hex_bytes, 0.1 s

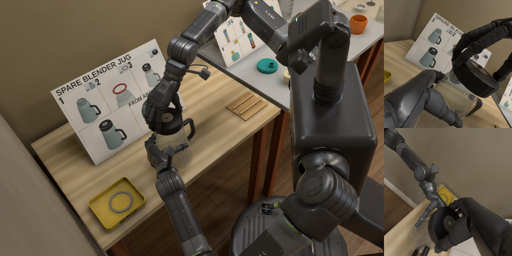R -131 742 698, -2 100 -2, -66 -3 -75, 92, tips 14 -8 124, 21 99 126, 5 100 126, -12 96 122, -28 95 107. L -140 840 692, 37 36 86, 92 0 -40, 96, tips 15 13 123, 21 -105 124, 4 -106 125, -12 -106 121, -28 -97 106. Base. Camera 940, -6 75 66, 100 8 0

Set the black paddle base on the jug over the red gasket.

8048098037FD7F59AD31C800800800800800800800800800800800800800800800800800800800800800139800800800800800800800800800800800800800800800800800800
